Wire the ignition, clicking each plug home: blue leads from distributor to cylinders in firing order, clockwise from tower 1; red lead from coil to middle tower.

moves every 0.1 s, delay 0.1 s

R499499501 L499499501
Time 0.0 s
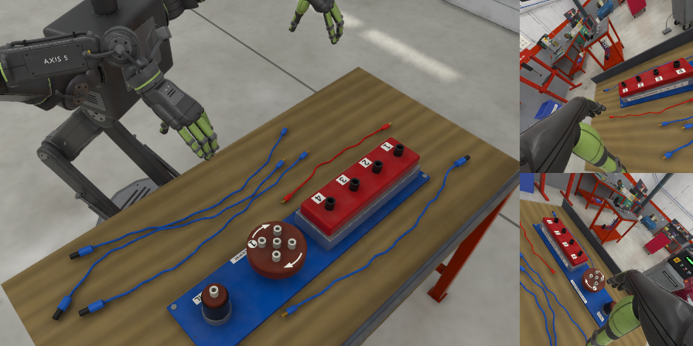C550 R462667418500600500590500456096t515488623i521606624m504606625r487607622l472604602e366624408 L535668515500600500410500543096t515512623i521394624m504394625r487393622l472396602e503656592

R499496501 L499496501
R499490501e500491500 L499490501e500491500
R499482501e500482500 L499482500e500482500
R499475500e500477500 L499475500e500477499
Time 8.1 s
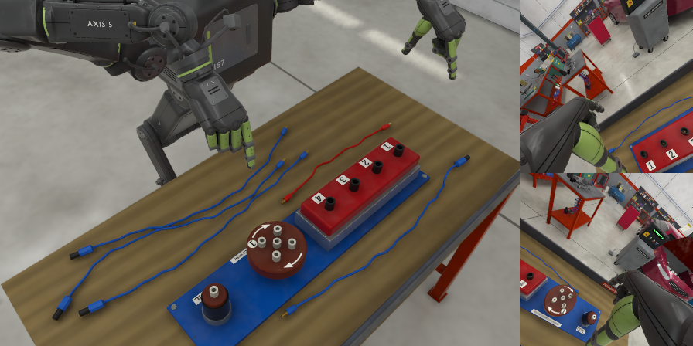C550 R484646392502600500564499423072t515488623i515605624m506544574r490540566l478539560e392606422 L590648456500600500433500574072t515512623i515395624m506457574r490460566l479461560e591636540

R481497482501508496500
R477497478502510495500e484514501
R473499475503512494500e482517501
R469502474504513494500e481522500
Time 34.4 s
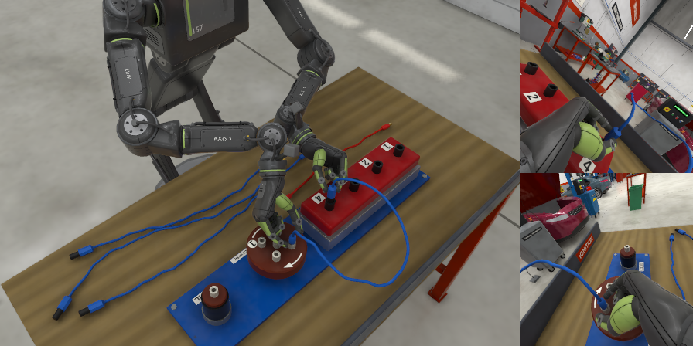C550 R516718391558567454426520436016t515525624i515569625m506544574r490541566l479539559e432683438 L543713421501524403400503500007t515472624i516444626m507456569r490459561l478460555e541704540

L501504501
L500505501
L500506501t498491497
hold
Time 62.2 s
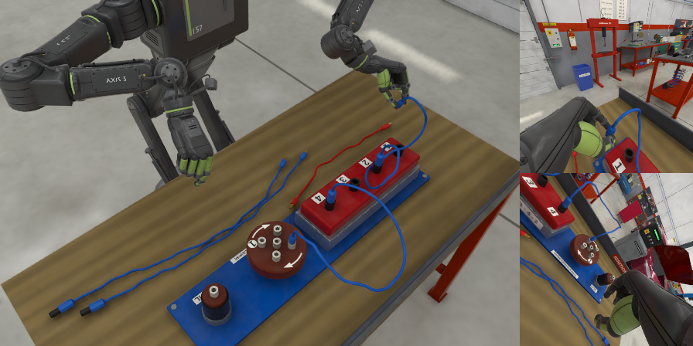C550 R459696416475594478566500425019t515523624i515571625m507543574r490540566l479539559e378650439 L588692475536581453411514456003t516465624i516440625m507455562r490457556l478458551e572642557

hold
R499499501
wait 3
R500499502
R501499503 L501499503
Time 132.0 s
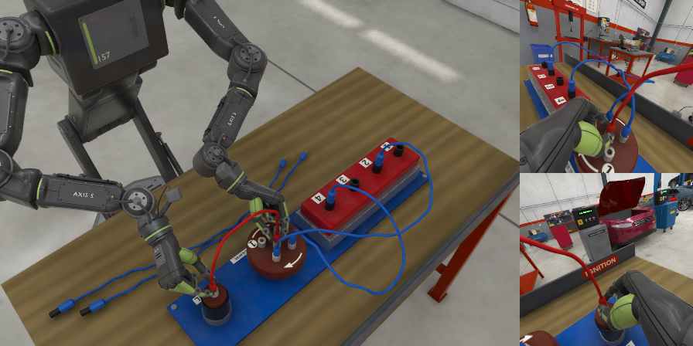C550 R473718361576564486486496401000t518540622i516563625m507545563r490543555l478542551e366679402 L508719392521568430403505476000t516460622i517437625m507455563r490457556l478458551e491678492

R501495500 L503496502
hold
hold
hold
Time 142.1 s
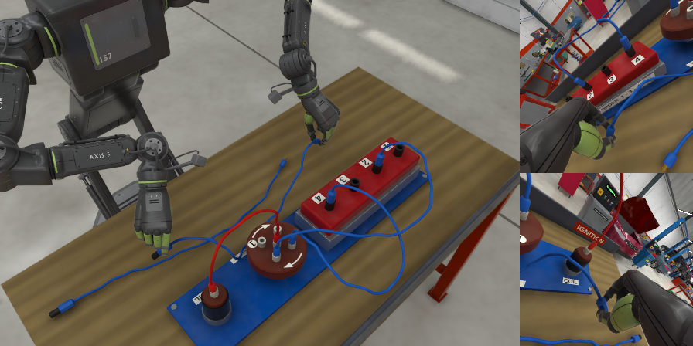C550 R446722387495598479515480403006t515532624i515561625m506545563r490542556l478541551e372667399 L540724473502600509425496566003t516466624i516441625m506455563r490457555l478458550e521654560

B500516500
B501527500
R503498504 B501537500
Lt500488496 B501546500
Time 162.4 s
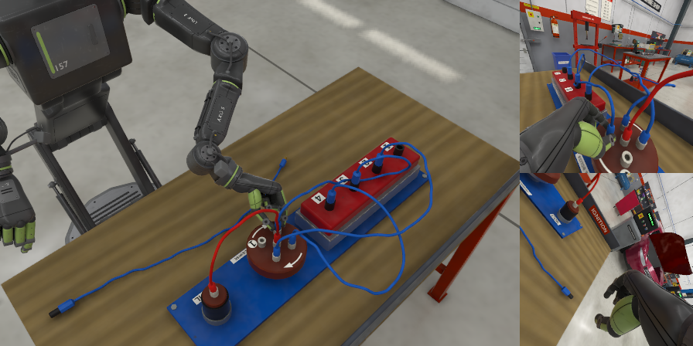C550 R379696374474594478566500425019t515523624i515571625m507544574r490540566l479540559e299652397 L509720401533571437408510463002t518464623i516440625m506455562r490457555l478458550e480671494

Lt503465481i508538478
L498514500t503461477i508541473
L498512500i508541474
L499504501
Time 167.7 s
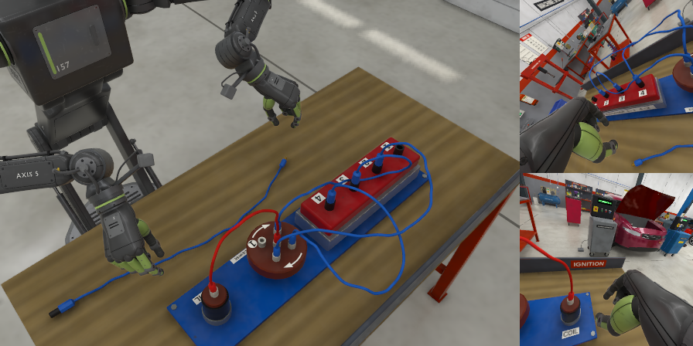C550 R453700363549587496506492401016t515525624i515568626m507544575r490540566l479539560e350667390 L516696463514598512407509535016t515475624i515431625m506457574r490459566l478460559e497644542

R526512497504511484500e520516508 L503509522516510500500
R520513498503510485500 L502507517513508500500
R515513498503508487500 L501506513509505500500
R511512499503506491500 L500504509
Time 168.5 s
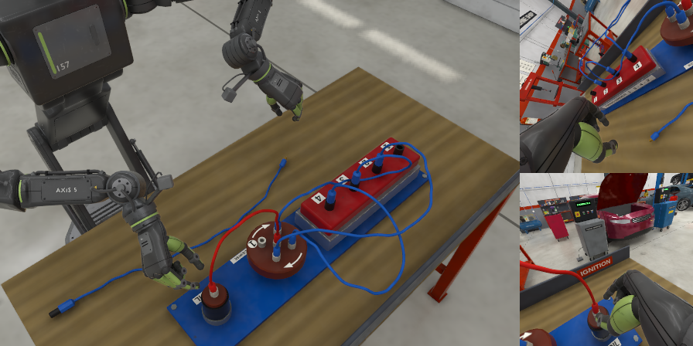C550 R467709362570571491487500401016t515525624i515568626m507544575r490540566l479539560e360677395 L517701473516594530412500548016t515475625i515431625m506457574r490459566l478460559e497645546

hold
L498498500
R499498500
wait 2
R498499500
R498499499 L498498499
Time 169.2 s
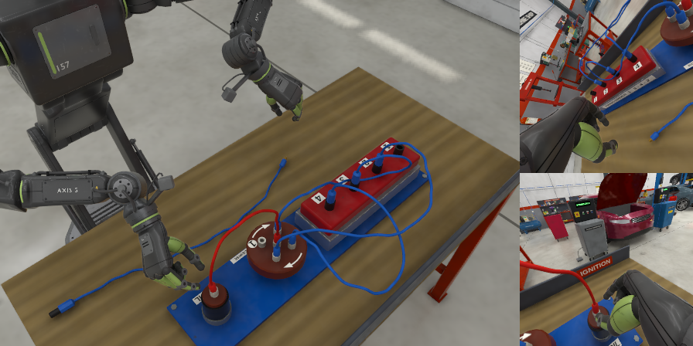C550 R466709361570571491486500401016t515525624i515568626m507544575r490540566l479539560e360677395 L517701473516594530412500548016t515475625i515431625m506457574r490459566l478460559e497645546

hold
hold
hold
R499500500
R501502500
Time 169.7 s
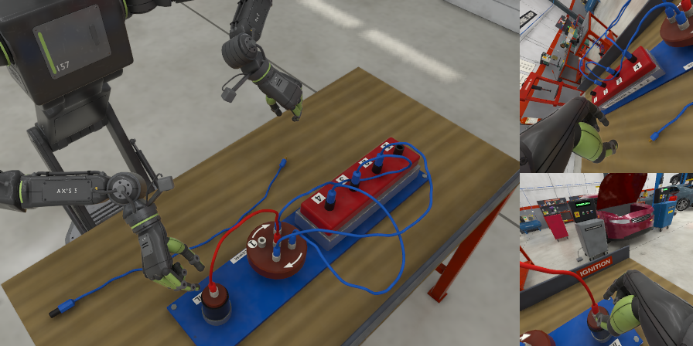C550 R466710361570571491486500401016t515525624i515568626m507544575r490540566l479539560e360677395 L517701472516594530412500548016t515475624i515431625m506457574r490459566l478460559e497645546

R504505500500500499500
R506507499
R507508499
R508509499
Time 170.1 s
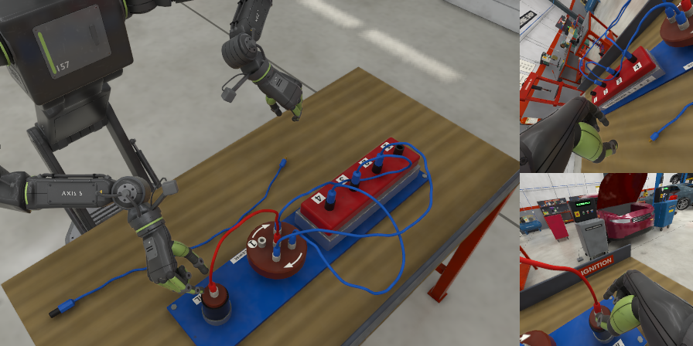C550 R469713360570571491486500401016t515525624i515568626m507544575r490540566l479539560e362678397 L517701472516594530412500548016t515475625i515431625m506457574r490459566l478460559e497645546

R507510499
R506508499
R504505499
R502502499499500499500
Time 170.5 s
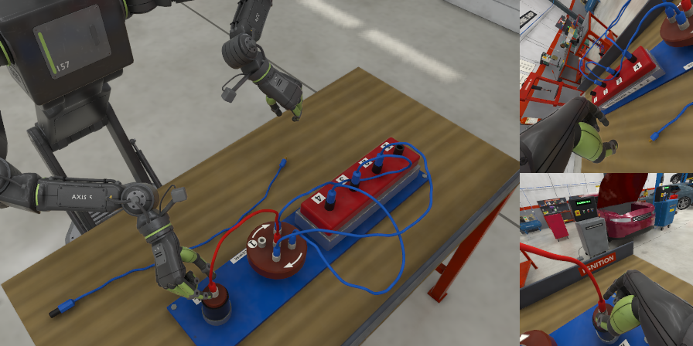C550 R473717360570571491486500401016t515525624i515568626m507544575r490540566l479539560e366680399 L517701472516594530412500548016t515475624i515431625m506457574r490459566l478460559e497645546

R500501499
hold
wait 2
Rt500506500i500494500
hold
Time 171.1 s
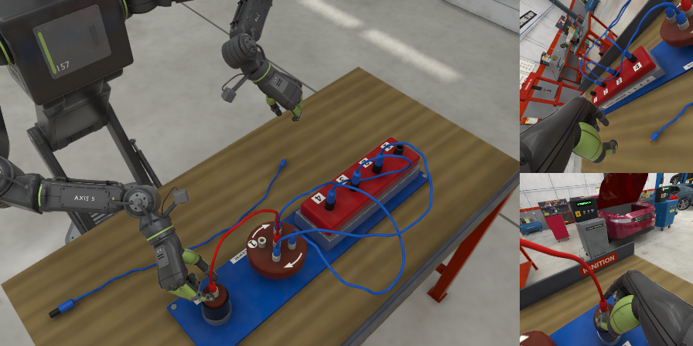C550 R473717359570570490486500401015t515526624i515568626m507544575r490540566l479539560e366681399 L517701472516594530412500548016t515475624i515431625m506457574r490459566l478460559e497645546

Ri501494500
Rt500505500i501494500
Rt500504500i501494500
Rt500504500i501494500
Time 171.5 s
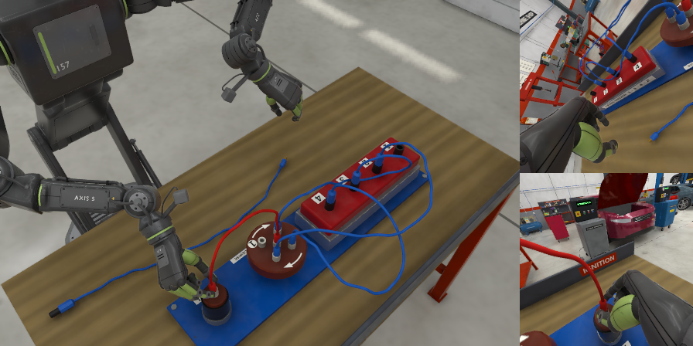C550 R473717359570570490486500401005t515532625i516561626m507544575r490540566l479539560e366681399 L517701472516594530412500548016t515475624i515431625m506457574r490459566l478460559e497645546

Rt501509497i501490497m500500499r500500499l500501499
Rt503526489i505474488m500500497r500500497l501501498
Rt506540478i508462476l501500497
Rt506543474i509460472m500500497r500500497l501500497
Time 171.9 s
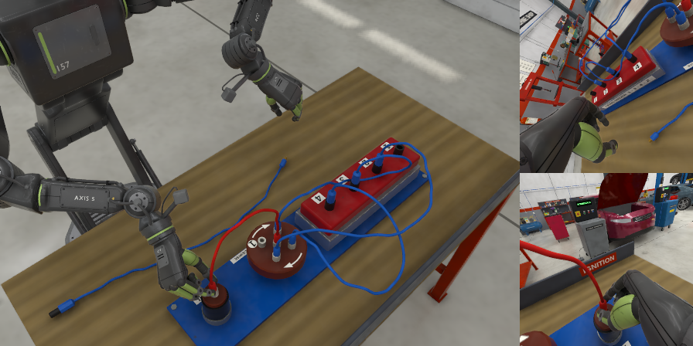C550 R473717359570570490486500401002t515534624i516558626m507544573r490540565l479539559e366681399 L517701472516594530412500548016t515475625i515431625m506457574r490459566l478460559e497645546

Rt507544474i510459472m500500497r500500497
Rm500500497r500500497l501500497
R498498500t506542476m500500497r500500497 L498499500
Rt506541476i510457472m500500497r500500497l500500498e502496499
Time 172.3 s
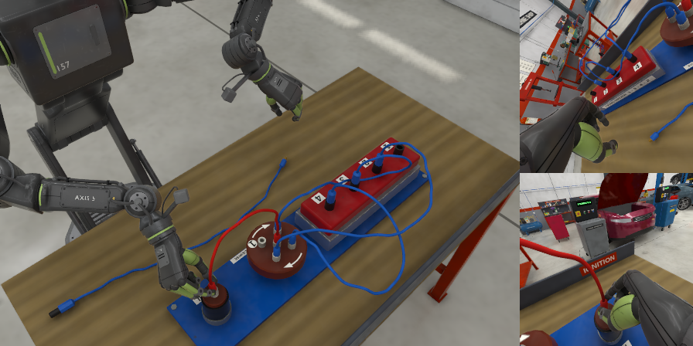C550 R473717360570570490487500401000t515536623i516559625m507544569r490540561l479539555e366681399 L517701472516594530412500548016t515475624i515431625m506457574r490459566l478460559e497645546

Rm500500497r500501497l500500498
hold
Rm500500497r500501498l500501498
hold
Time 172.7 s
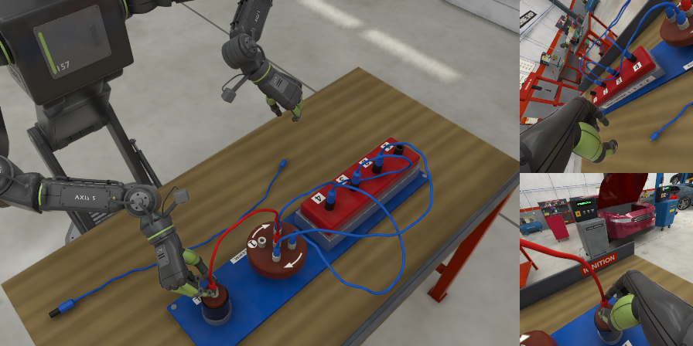C550 R473717360571570490486500401001t515536623i516559625m507544565r490541557l479540552e367680399 L517701472516594530412500548016t515475624i515431625m506457574r490459566l478460559e497645546

hold
R498502500m500501498r499501499l500501499
R498506501
R498509502
R498511502r500501499l500501499
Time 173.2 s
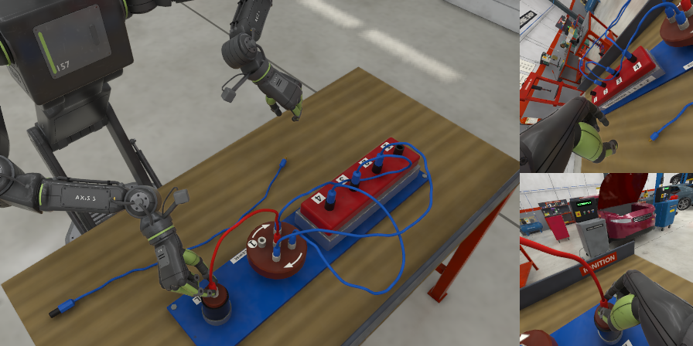C550 R473718360571570490486499401001t515536623i516559625m507545563r490542557l478541551e367680399 L517701473516594530412500548016t515475625i515431625m506457574r490459566l478460559e497645546

R499514502
R500517502
R499516503
R497516504
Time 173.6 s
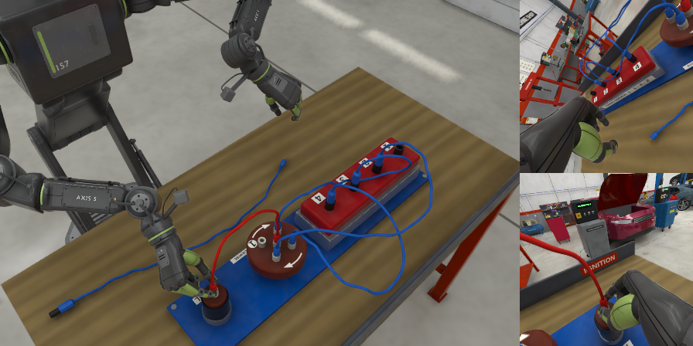C550 R473719360572569489486499401000t517537623i516560625m507545563r490542556l478542550e367681400 L517701473516594530412500548016t515475625i515431625m506457574r490459566l478460559e497645546

R497516503502500502500
R496516502
R497515501
hold
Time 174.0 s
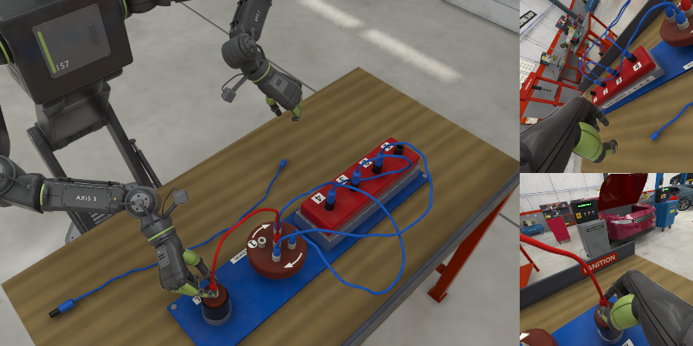C550 R473719360572569489486499401000t517538623i516560625m507545563r490542556l478542550e367682400 L517701473516594530412500548016t515475624i515431625m506457574r490459566l478460559e497645545

hold
R498515501
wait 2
R498509499
R497503498
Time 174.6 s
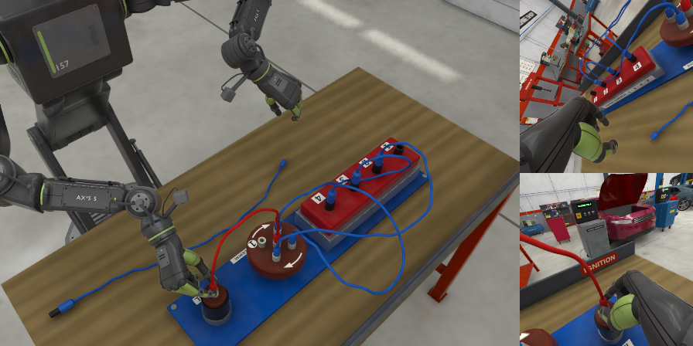C550 R473719360571569489487499401000t517537623i516560625m507545563r490542556l478542550e367681400 L517701473516594530412500548016t515475625i515431625m506457574r490459566l478460559e497645545

R497499498
R497497498
R497497498
hold
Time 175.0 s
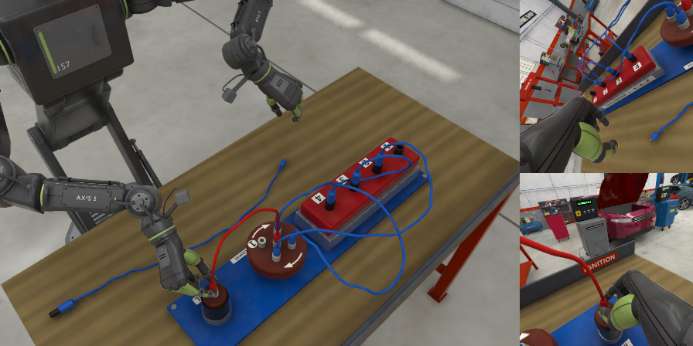C550 R474718360570570490487500401001t515537623i516560625m507545563r490542556l478542550e367681400 L517701472516594530412500548016t515475624i515431625m506457574r490459566l478460559e497645546

Rt507541475r500501500
hold
Rt505532484i507465482
R497499498t501512496i502487496r500499500
Rt500499500i500501500
R496497499500500500500t500498499i499504500 L498498500
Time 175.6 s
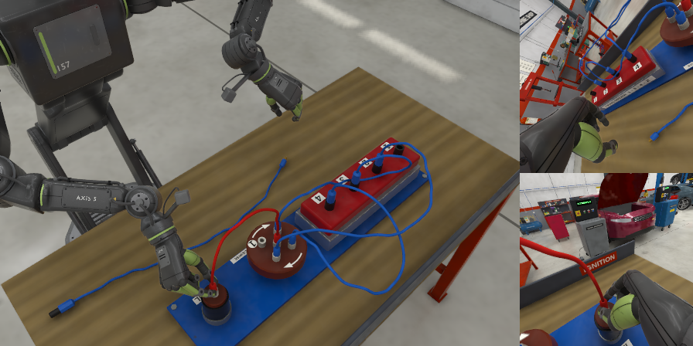C550 R473718360570570490487500401003t515534624i516559625m507545563r490543556l478542550e367681400 L517701472516594530412500548016t515475624i515431625m506457574r490459566l478460559e497645546

R494493500500499501500t500497499i499506500 L499497500501500500500
R491489500499498504500t500489500i500513500m500499505r500499504l501498502e496490494 L498499500
R487488501497497508500t500488500i500508500m500499504l501498505e495487493 L497503500501500499500
R482490502496495512500t500492501m499499508r500499507l500499504e492486492 L497508501502501499500
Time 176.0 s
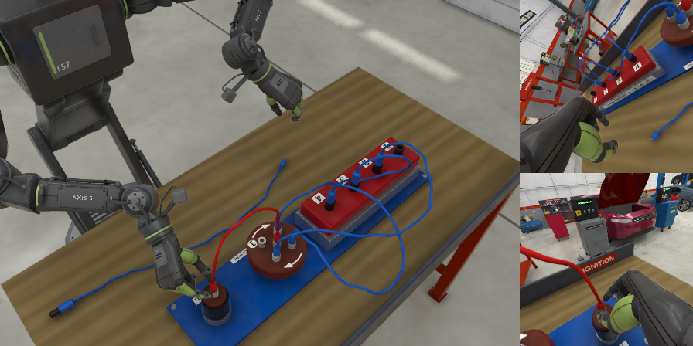C550 R471716359569572491488499401011t515529623i515566625m507545564r490542557l478541551e365679398 L517701472516594531412499548016t515475624i515431625m506457574r490459566l478460559e497645545

R477492503495493515500t500498500m499499507r500499505l500499506 L498510500502501499500
R470495502495492517500m500500506r500500504 L498513500502501498500
R465498502495492517500t500502500m500500502r500500502l501499504 L498515500503501497500
R461501502495492517500m500500502r500500502 L497517500504501497500e501504489
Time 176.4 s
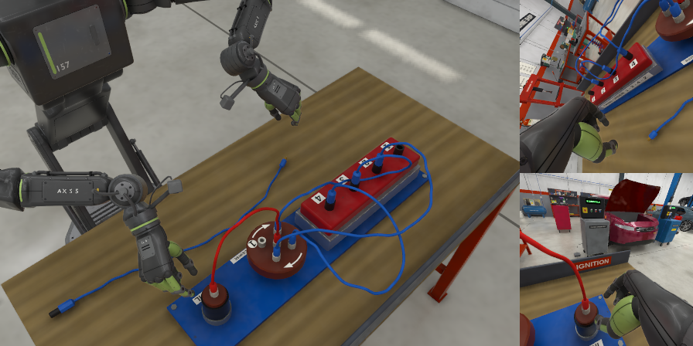C550 R459713360550586491500489401020t515522624i515571625m506543573r490541564l478539558e357672393 L517707472519592534413500549016t515475624i515431625m506457574r490459566l478460559e497647543

R458503502495492517500 L497517500505501497500e500502486
R458505502495493517500m500500501e477491493 L497518499505501497500
R458508503495493518500r500500501e479492495 L498518500505502497500
R460504503494492517500e479489496 L499516500505502496500
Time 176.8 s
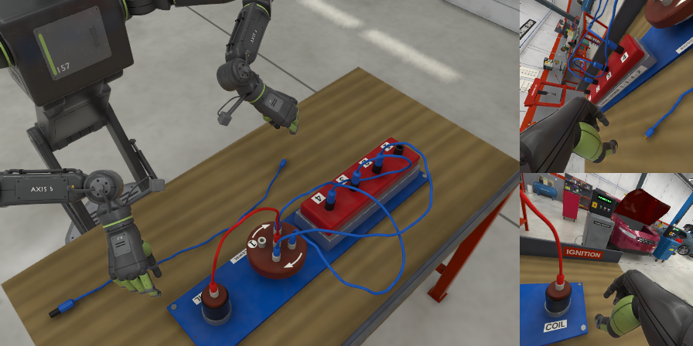C550 R441716361528595488515483402019t515523624i515571625m506543574r490540565l479539559e346668390 L516714472523589540414500550016t515475624i515431625m506457574r490459566l478460559e498648537

R459510504495492518500e480494497 L498520501506502497500
R460509503495492517500e481494498 L497518500505501497500
R460510503495492517500e481495499 L498518500505501496500e500513486
R460510503495492517500e480494499 L498518500505502496500
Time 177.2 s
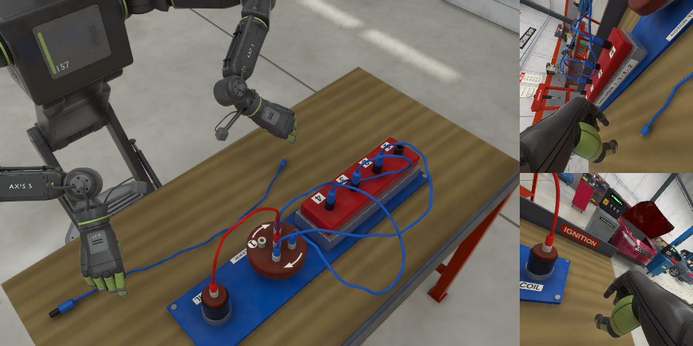C550 R423720362504598482531482407019t515523624i515571625m506543574r490540566l479539559e336665389 L516723472528584546415500552016t515475624i515431625m506457574r490459566l478460559e497652531

R460512503495493517500 L498518500505502496500
R462512503494493517500 L498517500505502497500
R464512504494492517500 L498517500505502497500
R467513504495492518500 L498516500505501497500
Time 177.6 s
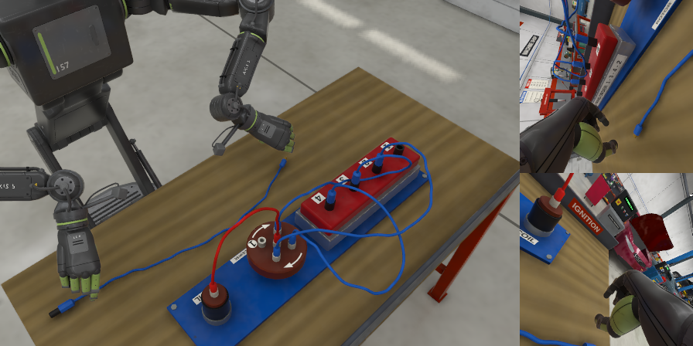C550 R405725363482594473546484413019t515523624i515571625m506543574r490540566l479539559e328664389 L516731472534578552416500555016t515475624i515431625m506457574r490459566l478460559e496657526

R471513503495492518500 L498514501505501497500
R476514503495493517500 L499512501504501497500
R480515503495493517500 L500511500503501498500
R486515503495492516500 L500509500502501498500e497505490
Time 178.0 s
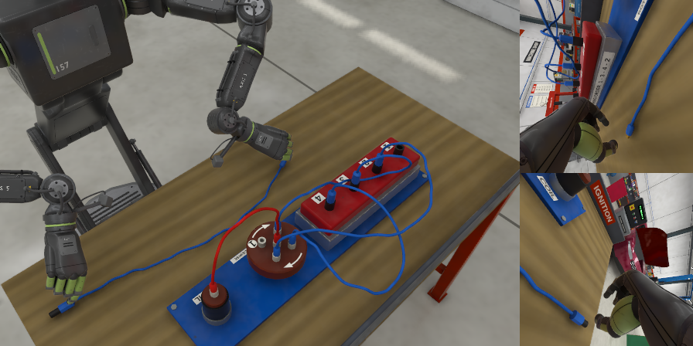C550 R393731364461584463559491419019t515523624i515571625m506543574r490540566l479539559e326665389 L515737472538573557417500556016t515475625i515431625m506457574r490459566l478460559e495661521

R491514502495493515500 L499508501502501499500e498502493
R495513502496495512500 L499505501
R498511502497497508500e513502499 L499504501501500499500
R499507502e509502500 L500502501
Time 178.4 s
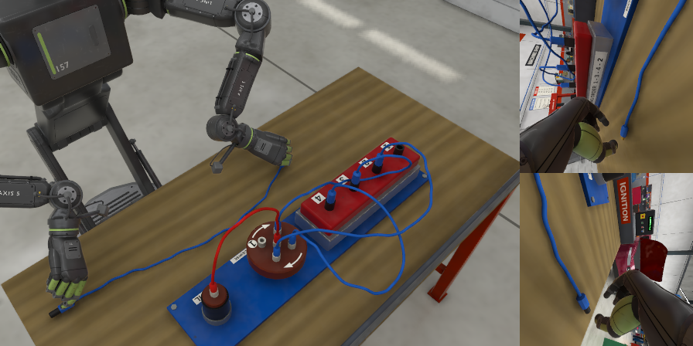C550 R389738364449573454567499426019t515523624i515571625m506543574r490540566l479539559e331667389 L515740472540571558418499557016t515475624i515431625m506457574r490459566l478460559e494662519

R500503501499499501500 L500501501
hold
hold
hold
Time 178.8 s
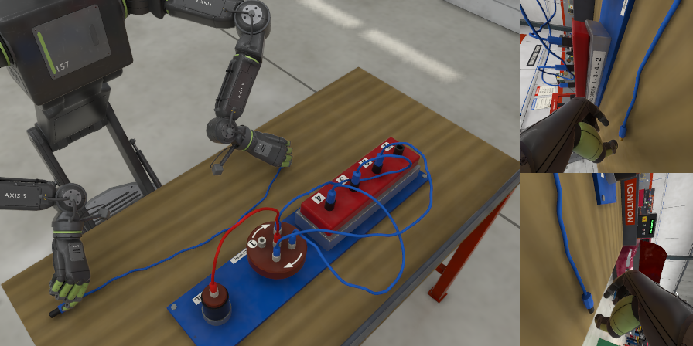C550 R389739364448571452568500426019t515523624i515571625m506543574r490540566l479539559e331667389 L515741472540570559418500557016t515475625i515431625m506457574r490459566l478460559e494662519

hold
hold
R500499501 L500500501
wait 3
R502504501500502500500 L501500503500498500500
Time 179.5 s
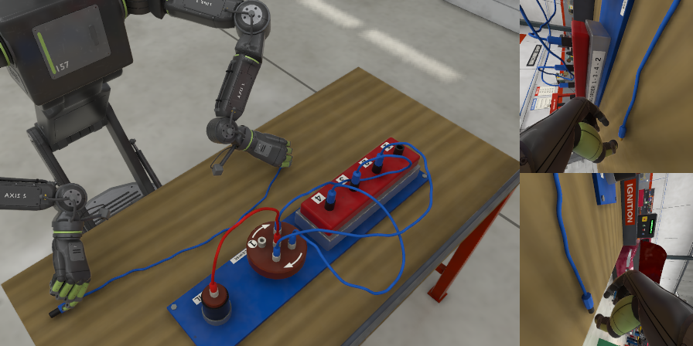C550 R389739364448571452568500426019t515523624i515571625m506543574r490540566l479539559e332667389 L516741472540570559418500557016t515475624i515431625m506457574r490459566l478460559e494663519

R504510502500505500500 L503503504500495500500
R503516502500506500500 L504510504500492500500
R501520501500505500500 L504515503499490500500
R500517501 L502516502499491500500
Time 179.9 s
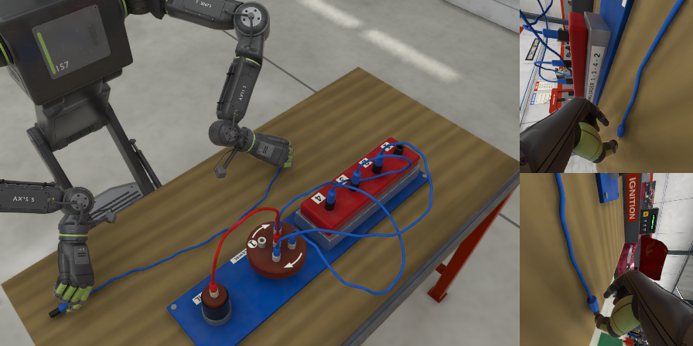C550 R390745365445571456563500422019t515523624i515571625m506543574r490540566l479539559e337672390 L517744474535570562413500549016t515475624i515431625m506457574r490459566l478460559e493666517

R500510501 L500514501500494500500
L499509501500497500500
R498501501 L499504501
L499504501
